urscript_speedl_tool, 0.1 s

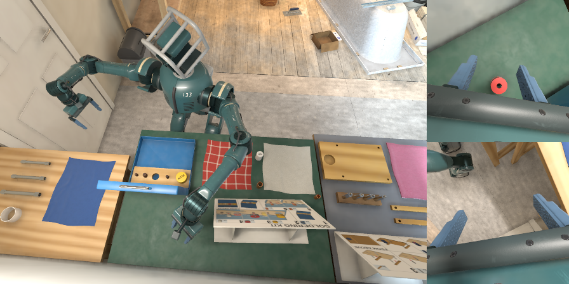R -634 911 600, 24 97 -10, -39 0 -92, 110. L -137 890 56, -35 87 -35, -70 0 71, 66. Base. Camera 1899, -1 89 45, 100 1 0

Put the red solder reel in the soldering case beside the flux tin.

speedl(in_tool([0.000, 0.000, 0.000, 0.00, 0.00, 0.00]), a=5) # right
rq_move(0) # right
speedl(in_tool([-0.113, 0.032, 0.118, -0.05, -0.09, 0.11]), a=5) # left
rq_move(102) # left
set_base([0.000, 0.000, 0.00])
